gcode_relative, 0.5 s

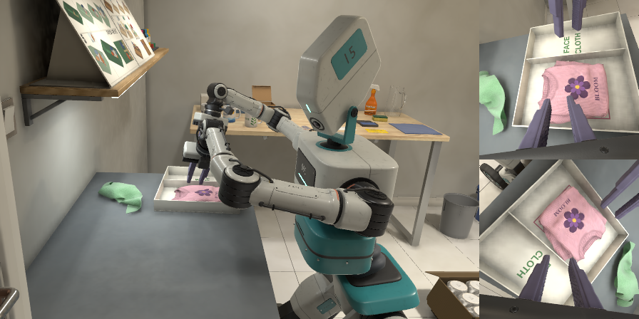R 428 -389 121, 18 25 -95, 83 49 28, 36. L 456 -221 106, 19 -54 -82, -98 -10 -16, 30. Base. Camera 451 1064 632, -10 -94 -33, -99 9 5

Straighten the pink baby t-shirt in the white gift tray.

T1 G91 G1 X29.3 Y-8.0 Z-1.6 A-5.5 B1.2 C18.8 S35.9
T2 G91 G1 X36.3 Y-27.1 Z-18.4 A-5.2 B4.1 C4.5 S29.9
